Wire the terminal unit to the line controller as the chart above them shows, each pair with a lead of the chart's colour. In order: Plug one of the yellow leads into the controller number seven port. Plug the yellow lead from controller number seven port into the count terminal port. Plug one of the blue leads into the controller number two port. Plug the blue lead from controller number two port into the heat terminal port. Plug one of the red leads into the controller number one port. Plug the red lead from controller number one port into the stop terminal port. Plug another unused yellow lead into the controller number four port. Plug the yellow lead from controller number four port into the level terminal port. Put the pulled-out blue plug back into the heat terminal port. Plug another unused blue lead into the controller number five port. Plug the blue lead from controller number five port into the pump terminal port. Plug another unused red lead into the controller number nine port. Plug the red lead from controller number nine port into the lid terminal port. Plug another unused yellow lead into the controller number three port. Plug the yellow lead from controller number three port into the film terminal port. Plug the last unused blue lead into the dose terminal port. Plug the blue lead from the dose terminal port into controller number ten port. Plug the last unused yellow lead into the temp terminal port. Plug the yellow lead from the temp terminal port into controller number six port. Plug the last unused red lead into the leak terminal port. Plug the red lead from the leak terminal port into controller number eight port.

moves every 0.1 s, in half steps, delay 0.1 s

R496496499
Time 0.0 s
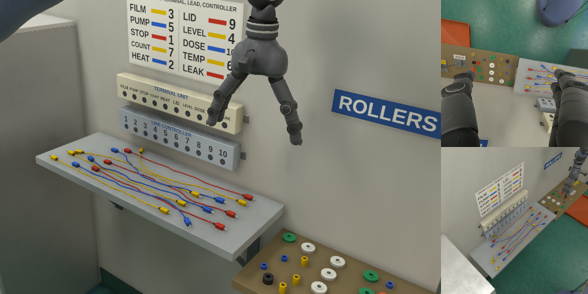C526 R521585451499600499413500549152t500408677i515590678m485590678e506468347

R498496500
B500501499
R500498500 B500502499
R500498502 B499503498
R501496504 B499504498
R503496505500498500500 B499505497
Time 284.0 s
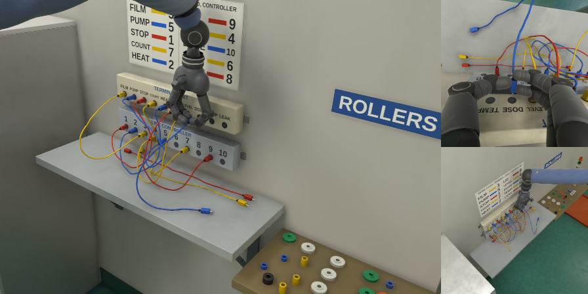C526 R482623542495600508417491555004t500484659i515506660m485513660e454508433

R503500507
R501502506
R501502508
R502500510
R502500510
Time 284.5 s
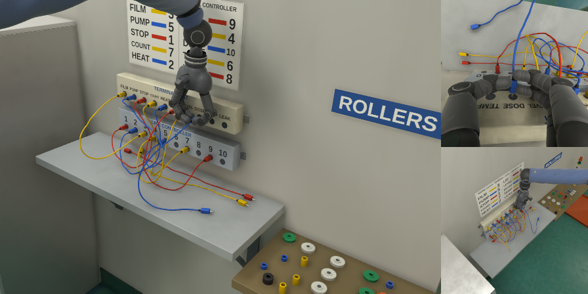C526 R484623544495600508417491555004t500483659i515506660m485513659e453508435

R506500513
R510500516
R498498502
hold
hold
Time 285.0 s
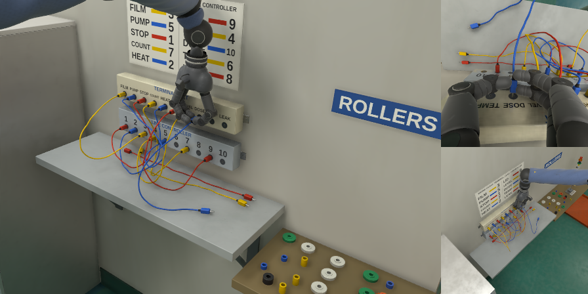C526 R484623543495600508417491555004t500484659i515506660m485513659e453509435

R497498504
hold
hold
hold
R496498501
R494498499
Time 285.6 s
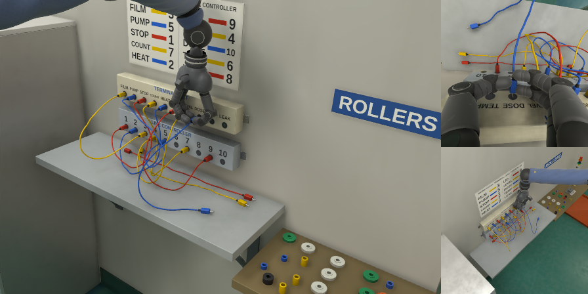C526 R484623544495600508417491555004t500483659i515506660m485513659e453509435

R494500499
R494500501498498500500
R495500503
R499500508
R502502510
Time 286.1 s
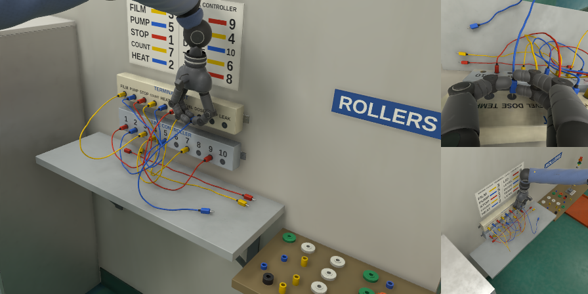C526 R483623544494600508416491554004t500483659i515506660m485513659e453509436

R506502513
R508502515
R509502520
R498500502
hold
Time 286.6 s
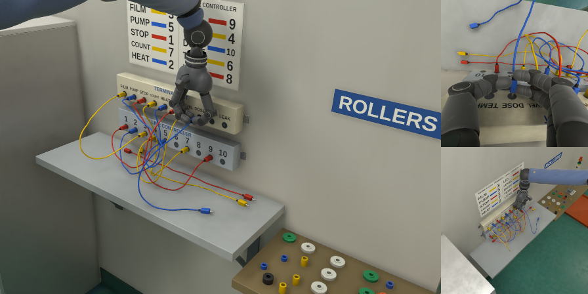C526 R483623544495600508416491554004t500484659i515507660m485513659e453510435

hold
hold
R497500506498500500500
hold
R496500501
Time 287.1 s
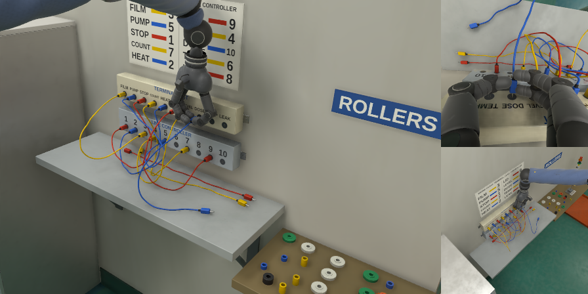C526 R483623544494599508417491554004t500483659i515507660m485513659e453509435

R491500493
R486500486500500502500
R485500481503500507500
R486498484507500509500
R492494489508502513500
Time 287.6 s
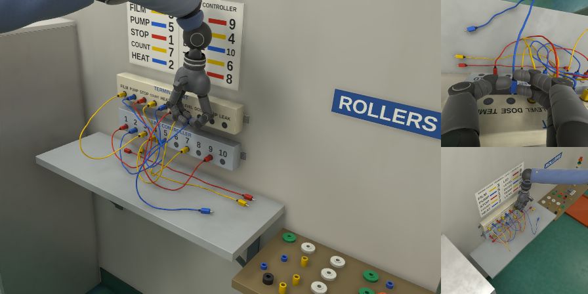C526 R481624541489599512417484554004t500484659i515506660m485513659e456510429

R493492495508500513500
R497494495506500511500
R496496497505500507500
R496496499503500505500
hold
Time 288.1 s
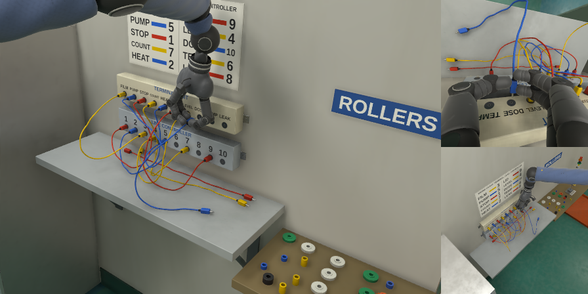C526 R481623540482597516419476553004t500484659i515506660m485513659e458513424

hold
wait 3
R496498497
hold
R496498499
hold
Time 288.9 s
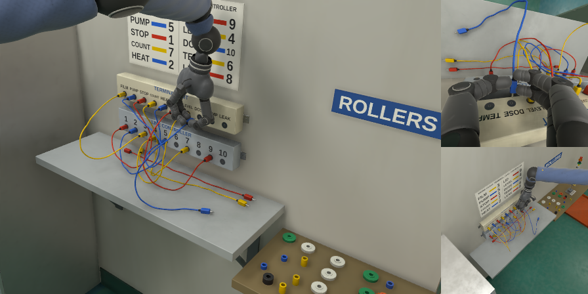C526 R480623540481597516419475553004t500484659i515506660m485513659e459514424

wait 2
R500496502500502498500
R503496507
R503494509502502498500
R503494509
R503496507502502498500
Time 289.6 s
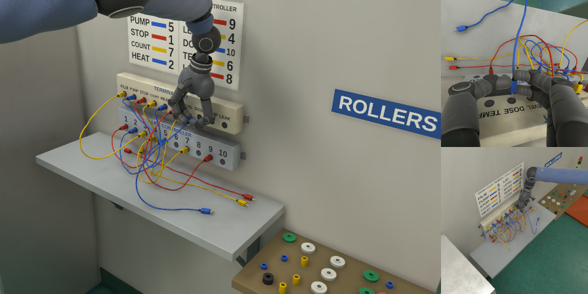C526 R482623542482597518420476554004t500484659i515506660m485513659e459514424

R503498509
R503500509
R501500508
R501500506
R503498507
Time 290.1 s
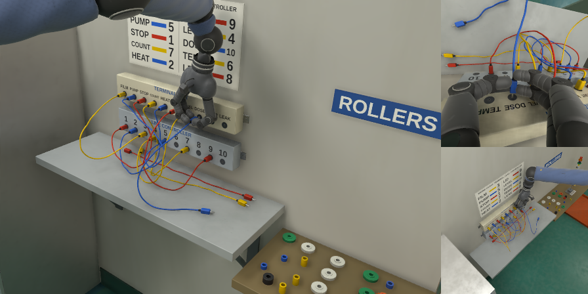C526 R483624544483597518420476555004t500484659i515506660m485513659e458515426

R505494509
R504494511
R504494513
R506494513
R508494513
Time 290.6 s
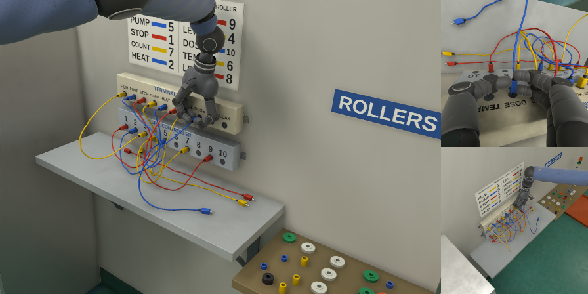C526 R484624546483597518420476555004t500484659i515506660m485514660e457515429

R510496516
R498498502500500500500
hold
hold
hold
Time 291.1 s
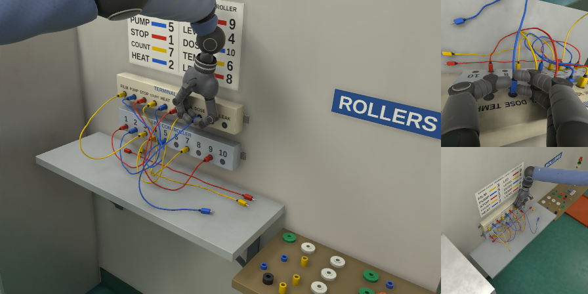C526 R484624546482597518420475555004t500484659i515506660m485514659e457515429

hold
hold
R501498504507500495500
R501498506511498492500
R503496505505494497500
R505494507493492505500
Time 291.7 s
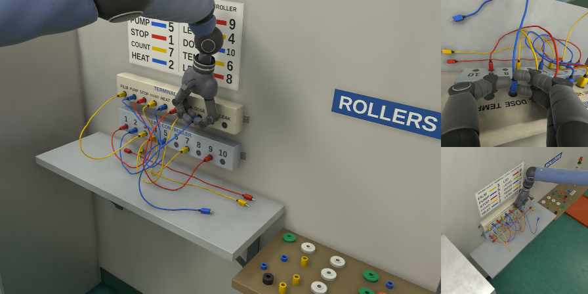C526 R484624546485596522419476553004t500484659i515507660m485513660e459516426

R504494511486498510500
R502492512487506508500
R500494512496510501500
R500498510507510493500
R501498504509502493500
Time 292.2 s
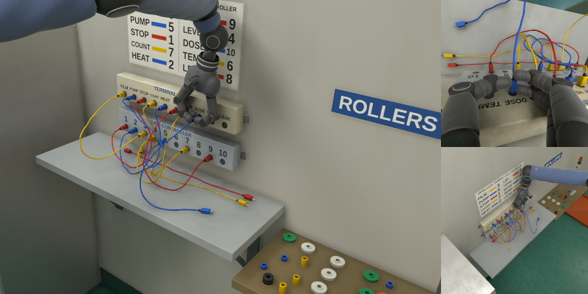C526 R485623546481597515421476557004t500484659i515507660m485514660e457516431

R503498505504494499500
hold
hold
hold
R503500507507500495500
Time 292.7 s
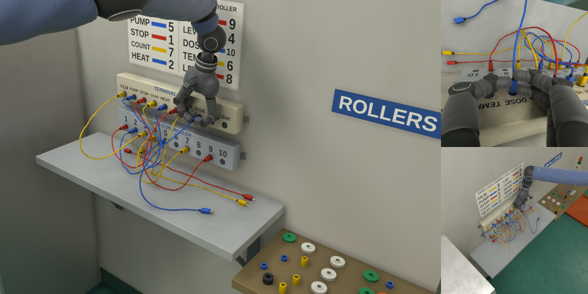C526 R485624546482597518420475555004t500484659i515507660m485514660e457516430

R503500507511498492500
R505496507505494497500
R505496509493492505500
R504494513487498508500
R502492514487506508500
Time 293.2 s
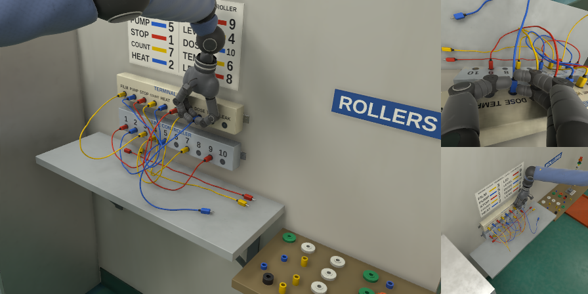C526 R485623546482597517418475552004t500484659i515507660m485514660e456516433

R500496512498510502500
R501498508507510495500
R503498507505506495500
R503496507502498498500
R502496510
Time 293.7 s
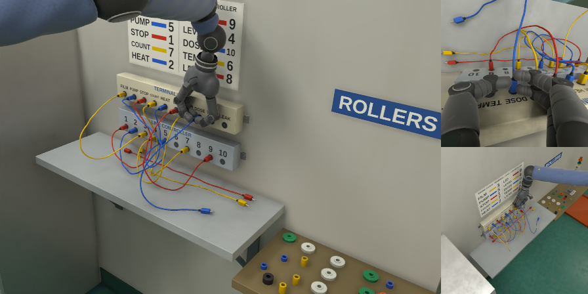C526 R485623547484597518420476555004t500484659i515507659m485514660e457516431

hold
R502496510500500500500
hold
hold
R499498504m500488494
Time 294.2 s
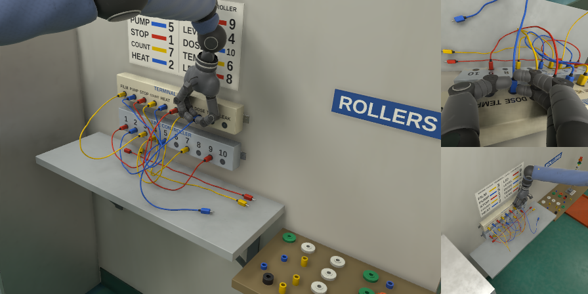C526 R485623547483597518420476554004t500484659i515507660m485514660e457517431

R498498502500500500500t500509494i500495496m500493496
R498498500t500500499i500506500m500501499
Rt500494500i500512500m500507500
R496496501t500493500i500514501m500508500
Rt500493502i500511501m500508501
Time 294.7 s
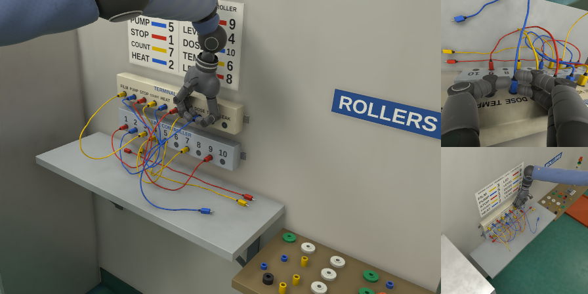C526 R485624547482597518420475554012t500481658i515514659m485516659e457516430

R494492501t500497500i500505500m500508501
R492488497i500501500m500506501
R486474486500504500500t500501499
R480464473498508498500t500501500m500500501e505480468
R484476461499518496500m500498500e511488455
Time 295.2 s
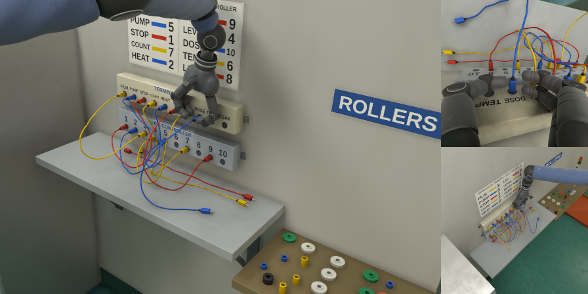C526 R484621545483597518421476556024t500477658i515522660m485525660e458513425

R493498456499530494500m500497500e516504448
R501524456497536495500e517522454
R506536460497536495500
R508544463495536493500
R508544463495536493500
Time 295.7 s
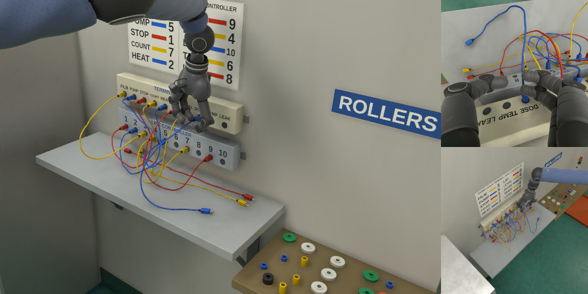C526 R484625534494598519439481577022t500477658i515521660m485522660e462517412

R508544461495536495500
R511550457495536495500
R513560453493538495500m500492498
R517560456490538496500m500491498e506530501
R512548461492536497500m500497499e504520503
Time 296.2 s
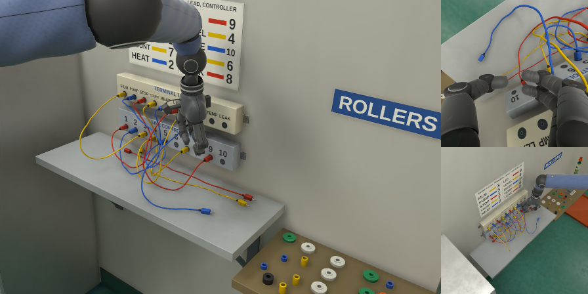C526 R488638523505599515468487594022t500477658i515521660m485522660e465524406

R508542463493536495500m500501500
R506542460493536495500m500501500
R508542461492536497500
R510546459492536497500
R510546461492536497500
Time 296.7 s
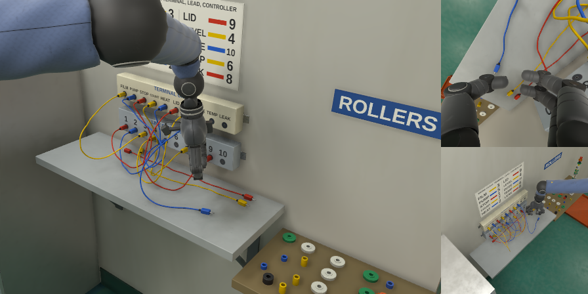C526 R491651512511599506501494600022t500477658i515521660m485521660e466530405

R510550461492536499500
R507554465492534499500e500530514
R504556476494524499500
R499550492496512499500
R498530498
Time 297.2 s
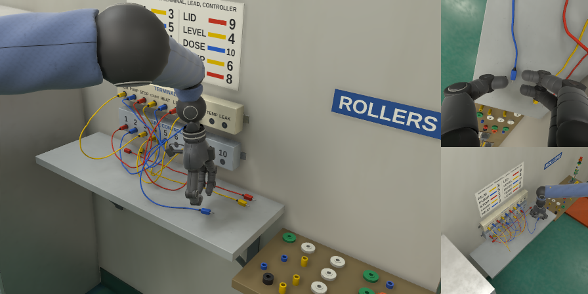C526 R494666503513599496529500596022t500477658i515521660m485521660e466538408

hold
R498496500500500498500
hold
Rt500502500i500498500m500498500
R498506502500502500500t500503499m500498499
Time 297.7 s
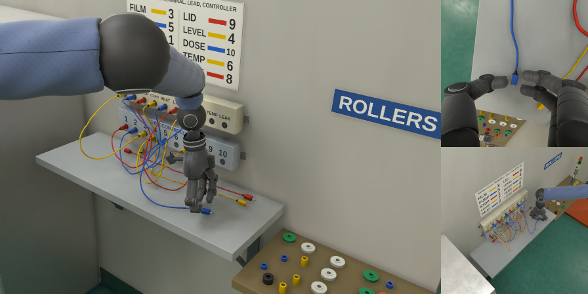C526 R494669503513599495529500596021t500478658i515521660m485521660e466539409

R498514500500506500500t500502500m500498500
R500520500500508500500t500503499i500498499m500497499
R500520500500508500500t500499500i500500501m500501500
R500518500500506500500t500502499i500497499m500498499
R500512500502504498500t500499501i500500501m500500501
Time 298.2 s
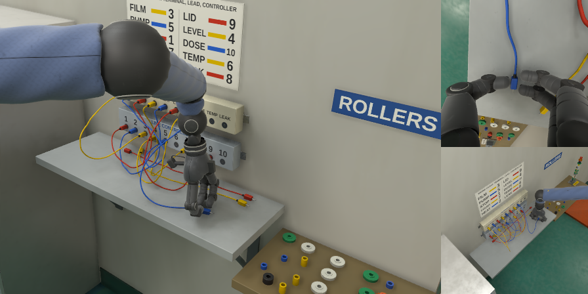C526 R495674503513599495535501594017t500480658i515519660m485519659e466543411

Rm500500501
R498500498500502500500
Ri500502502
hold
Rt500504500i500498502m500496500
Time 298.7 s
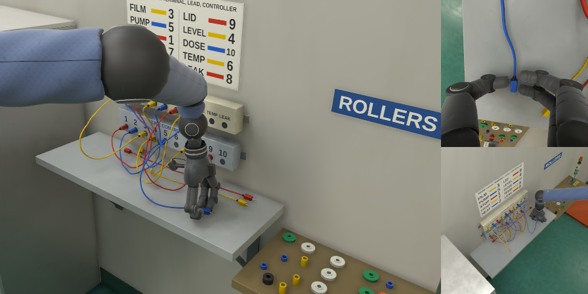C526 R495675504513599495537500593016t500480659i515518659m485519660e466544410

R498498498t500505500i500497501m500495500
R498496498t500505500i500496501m500495500
R496494497t500504500i500496501m500495500
Rt500498500i500496501m500501500
R498494500i500495500m500501499
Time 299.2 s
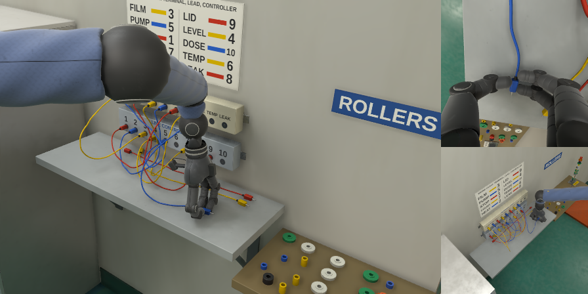C526 R495675503513599495537500593008t500484659i515514660m485515661e466544410

R498494500i500495500
Ri500495500
Ri500495500
Ri500494500
Rt500503498i500498498m500498499
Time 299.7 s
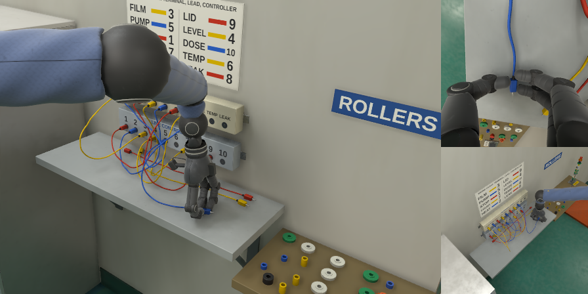C526 R495674503513599495537500593008t500481659i515508661m485516660e466543410

Rt500509496i500495496m500494498
Rt500513493i500491493m500490495
Rt500514493i500489494m500489495
Rt500514492
hold
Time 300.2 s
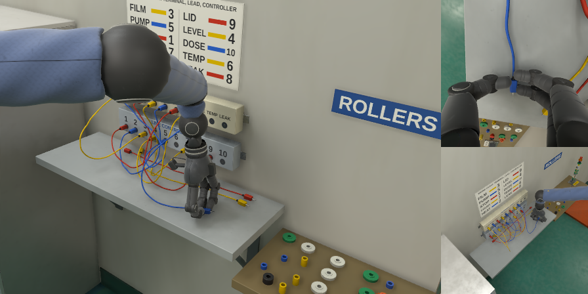C526 R495674503513599495537500593005t500483659i515507660m485514659e466544410

Ri500488493
Rt500514492m500490495
hold
R496492501
R496484501
R498472500
R498458500e500480500
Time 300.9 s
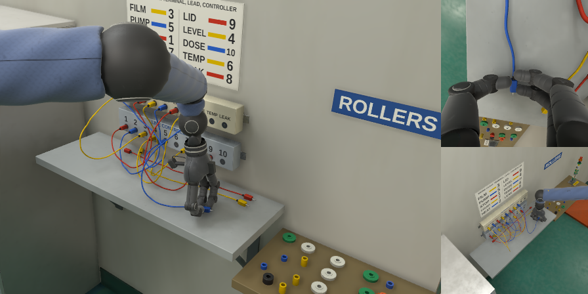C526 R495672503513599495537500593005t500484659i515507660m485514659e466542409

R496444499500496500500e499468494
R494436497502488500500
R495438495502478500500
R496442497504470499500
R494462501506466499500
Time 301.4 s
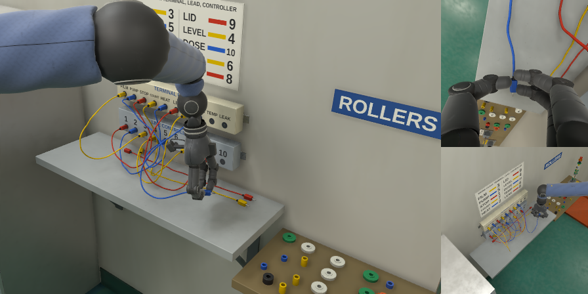C526 R494657503514599499522498597005t500484659i515507660m485514659e467533403

R493472507506464501500
R490480513506464501500e501488480
R487486516506464501500
R489488519506462501500
R493490519506462503500
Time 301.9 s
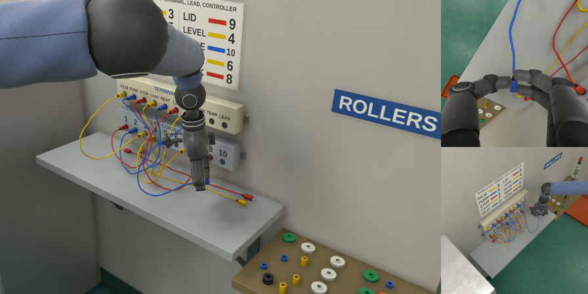C526 R492652507511599510484492598005t500484659i515507660m485514659e467530397

R495490519508464503500
R497492522508464503500
R497494522506464503500
R496494526506464503500e498498510
R498496526506464503500
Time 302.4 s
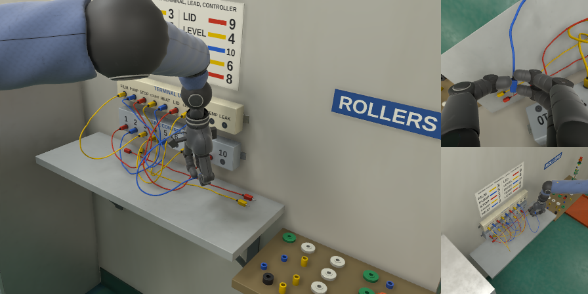C526 R492652514502598518453485587005t500484659i515507660m485514659e467530397

R500496524505464505500
R504498525505464505500
R510498526505462505500
R516498527503464505500
R519500531503468505500
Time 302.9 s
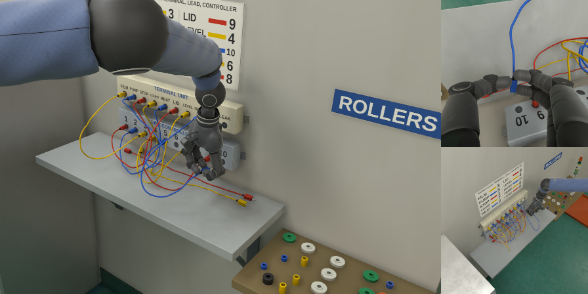C526 R494652520492598520429480567005t500484659i515507660m485514659e466530404

R519502535504474503500
R521506534502484500500e491510559
R518504529500492500500e489506557
R508500515e493506535
R500498502e498510512
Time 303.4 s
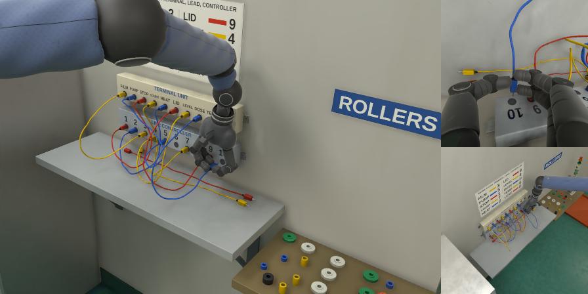C526 R500654528487597520421477556005t500484659i515507660m485514659e464530416

hold
hold
hold
hold
R499496504
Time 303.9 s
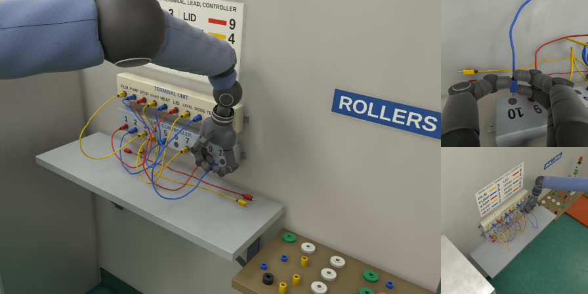C526 R500653528487597520421478557005t500484659i515507660m485514659e464531416

R503496507498498502500
R503496509
R504494511498500502500
R505494509498500502500
R503496509
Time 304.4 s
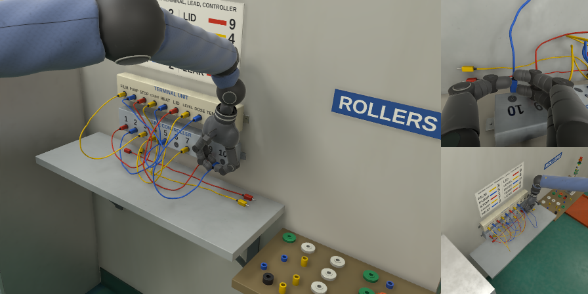C526 R501653530485597518421477556005t500484659i515507660m485514659e463531421

R501500506
R503500507
R503500507
R503498509
R503496509
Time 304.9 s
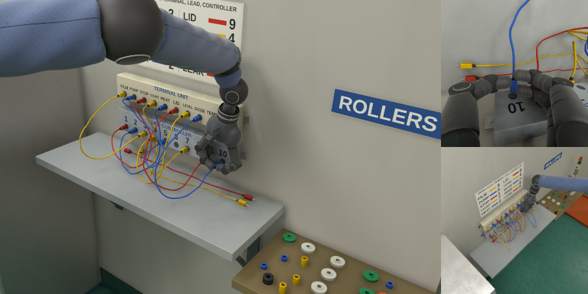C526 R503654532485597518421477556004t500484659i515507660m485514659e462532425

R504494511
R506494513
R506496513
R508496515
R509496518
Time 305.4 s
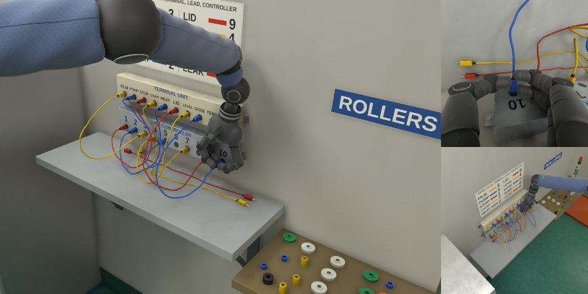C526 R504654533485597518421477556005t500483659i515507660m485514659e461533427

R498498502
hold
hold
hold
hold
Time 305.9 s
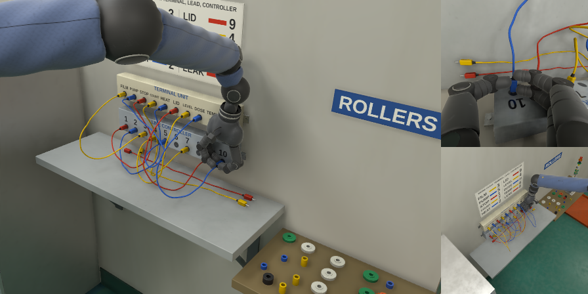C526 R504654533485597518421477556004t500483659i515507659m485514659e461532426

hold
R499500504505500495500
R501502506509498491500
R503500505504494499500
R505498507493492505500
R504496511487498508500
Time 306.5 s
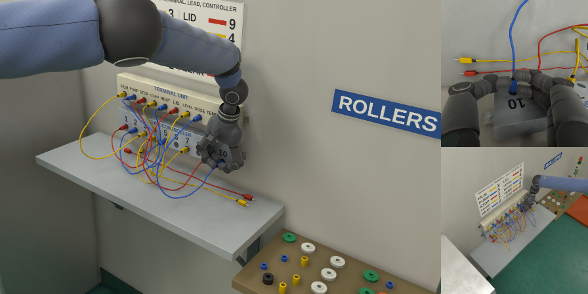C526 R504654533484597517419478554005t500483659i515507659m485514659e461533427

R502494512487506508500
R502496512496510501500
R502500510502508498500
R505500507502502498500
R505498507498496500500
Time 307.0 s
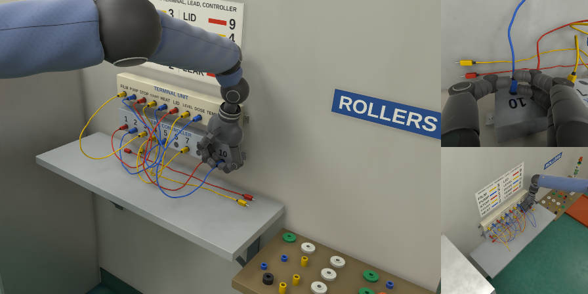C526 R504654533487597520421477558005t500484659i515507659m485514660e462533425

hold
R502498512498498502500
hold
hold
R505500509507500497500
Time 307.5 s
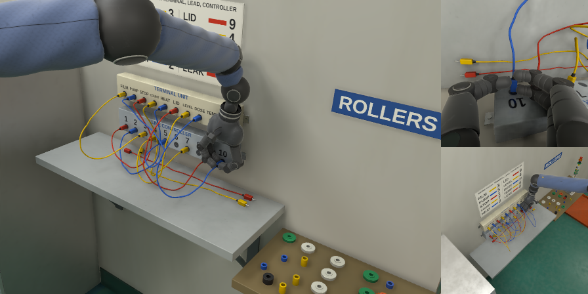C526 R504654533486597518420478556005t500483659i515507659m485514659e461533427

R505498509509500493500
R507496509502496498500
R506494511491492505500
R506492515487498508500
R503492517487506508500
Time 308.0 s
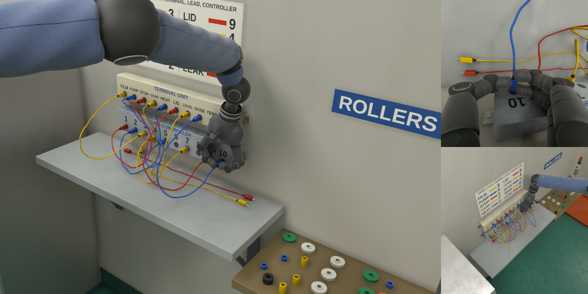C526 R504653534485597517419478555005t500484659i515508659m485514660e461533429

R504494515493510505500
R504496513502510500500
R508496511498502500500
R508496511496496501500
hold
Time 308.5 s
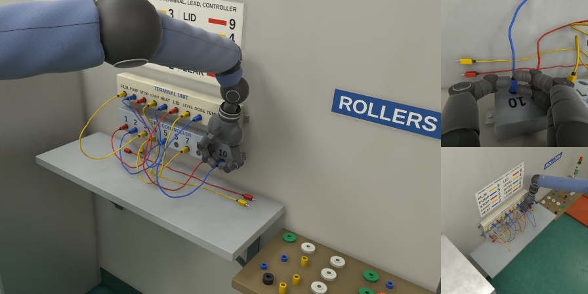C526 R504653534486597519420478556005t500484659i515507659m485514660e461534427

hold
R506496515500502502500
hold
R504496511t500513492i500489495
R501496504498500500500t500507495i500498498m500496497
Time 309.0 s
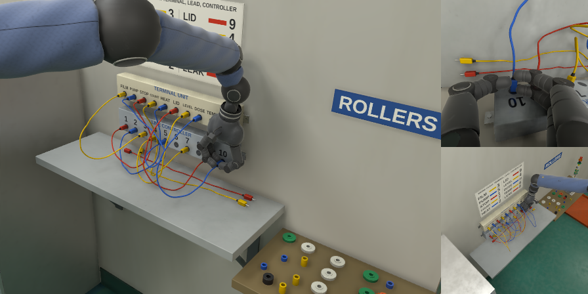C526 R504653534486597519420477556005t500484659i515507659m485514660e461534427

R498498502500500498500t500497499i500509500m500504499
R498498502500500500500t500493501i500512501m500508500
Rt500492501i500515502m500508501
Ri500509501m500509502
R493492503t500498500m500509503
